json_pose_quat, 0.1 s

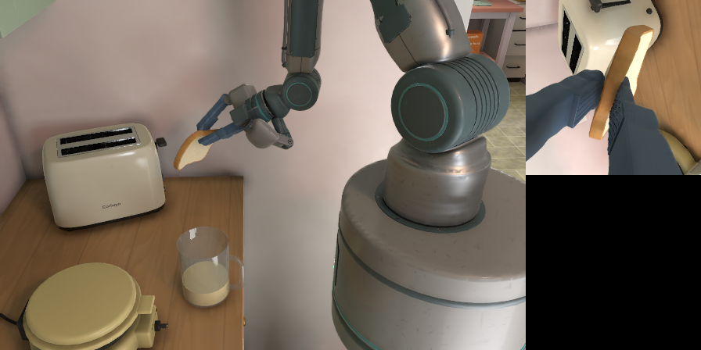R 530 -139 235, 82 17 -54, -56 35 -75, 11. Camera 37 704 740, 33 -78 -53, -92 -39 0
{"arm": {"position": [0.530, -0.139, 0.235], "rotation": [0.431, -0.533, 0.698, -0.208], "gripper": 0.011}}

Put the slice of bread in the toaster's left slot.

{"arm": {"position": [0.572, -0.133, 0.268], "rotation": [0.388, -0.517, 0.748, -0.150]}}
